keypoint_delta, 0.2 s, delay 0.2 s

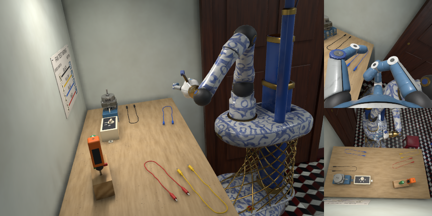R 73 403 1231, -21 7 97, 97 10 21, 39, tips 0 -35 141, -18 -10 95, -23 13 147. Base. Camera 664, -4 39 92, 100 10 0

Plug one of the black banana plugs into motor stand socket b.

R500511500504500502495499500t500500500i500500500m500500500
